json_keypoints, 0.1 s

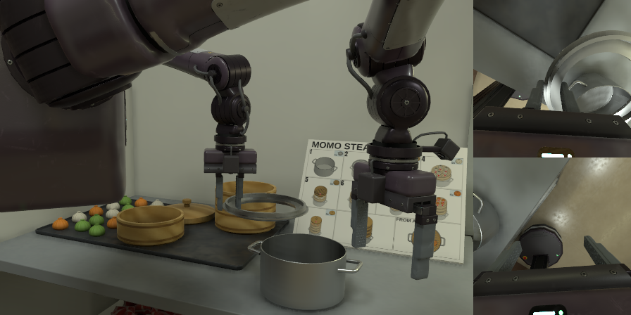R 473 -177 182, 0 0 -100, 0 -100 0, 110. L 393 224 158, -1 1 -100, 95 -31 -1, 28. Base. Camera 61 -628 400, 37 92 -15, 93 -38 1
{"right": {"points": [473.2, -176.6, 302.2, 472.9, -111.6, 182.2, 472.9, -241.6, 182.2]}, "left": {"points": [394.5, 223.7, 278.5, 416.4, 216.8, 158.3, 370.5, 231.9, 158.7]}, "base": [0.0, 0.0, 0.000]}

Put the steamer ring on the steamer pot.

{"right": {"points": [473.0, -176.7, 302.1, 472.9, -111.6, 182.1, 472.9, -241.6, 182.1]}, "left": {"points": [409.1, 174.8, 279.7, 418.0, 171.3, 159.7, 399.2, 178.0, 159.8]}, "base": [-0.2, 0.2, 0.000]}
